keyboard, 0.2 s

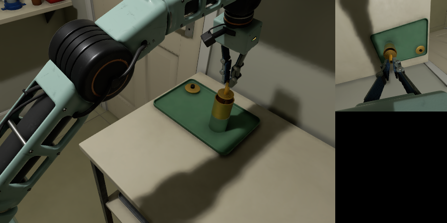R 197 426 592, 14 98 14, -70 0 71, 12. Base. Camera 629, 4 69 72, 100 -5 0

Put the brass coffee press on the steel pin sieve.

> f7 x5
